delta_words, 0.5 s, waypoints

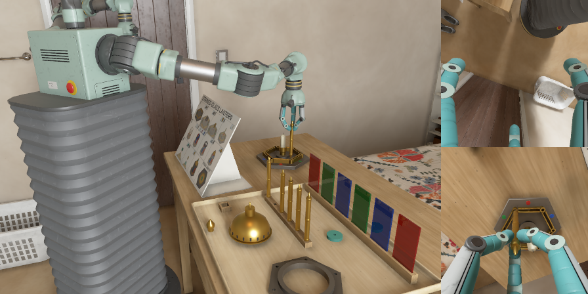R 262 422 1302, 1 100 1, -70 0 72, 7, tips 0 -9 147, 10 6 146, -11 7 147. L -416 168 1633, 0 100 0, -36 0 -93, 142, tips 0 82 147, 71 -41 147, -71 -41 147. Base. Camera 1371, -1 35 93, 100 4 0

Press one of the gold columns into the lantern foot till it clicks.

R right 1 down 7 tipaway 0 close 7t500515492i482491489m520487486 L right 0 B500500500
